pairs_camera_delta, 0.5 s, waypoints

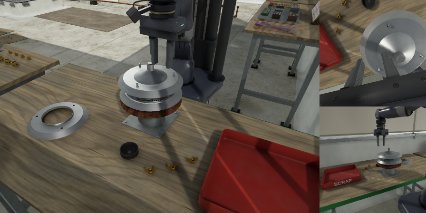R 6 -127 592, 0 81 59, -84 -32 44, 38. Base. Camera 507, 0 -80 -60

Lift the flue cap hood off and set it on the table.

position x=-36 y=-11 z=+63 rotation rx=+0.3 ry=-8.7 rz=-6.4 | base forward=+0 left=+0 turn_left=+0.0
